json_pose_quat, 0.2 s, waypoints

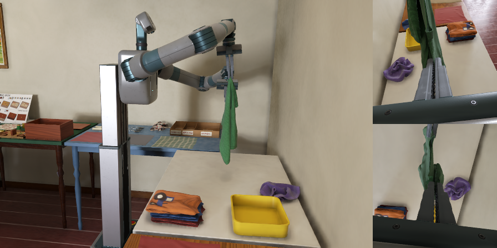R 565 -97 1352, 11 5 -99, 99 0 11, 4. L 553 24 1213, 1 -84 -54, -100 -1 0, 3. Base. Camera 529 -1790 1472, -11 97 -22, 99 12 2
{"right": {"position": [0.565, -0.097, 1.352], "rotation": [0.020, 0.703, 0.708, 0.056], "gripper": 0.004}, "left": {"position": [0.553, 0.024, 1.213], "rotation": [0.335, 0.624, -0.619, 0.339], "gripper": 0.003}, "base": [0.000, 0.000, 0.000]}

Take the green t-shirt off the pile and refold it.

{"right": {"position": [0.566, -0.097, 1.341], "rotation": [0.004, 0.701, 0.711, 0.054], "gripper": 0.001}, "left": {"position": [0.555, 0.046, 1.224], "rotation": [0.282, 0.651, -0.645, 0.284], "gripper": 0.005}}
